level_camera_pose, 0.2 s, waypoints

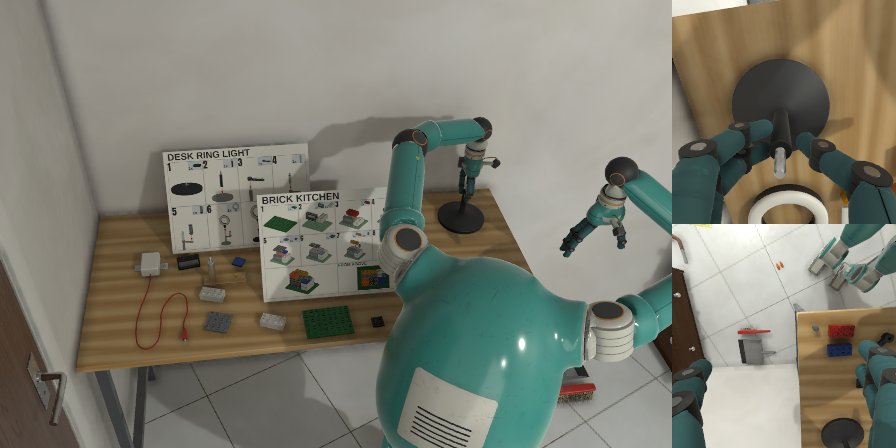R 687 1150 1225, 1 100 0, -99 1 -14, 126, tips 0 -75 146, 12 74 147, -12 74 147. L 447 1308 1621, -1 100 -2, -4 -2 -100, 21, tips 0 20 146, 12 -18 146, -12 -18 147. Base. Camera 1416, 2 67 75, 100 -3 0
R672787556501600500401501486126t500500500i500500500m500500500 L612827655499600498496498400021t500500500i500500500m500500500 B500500500

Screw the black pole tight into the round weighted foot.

L612827655499600498545499410021t500499499
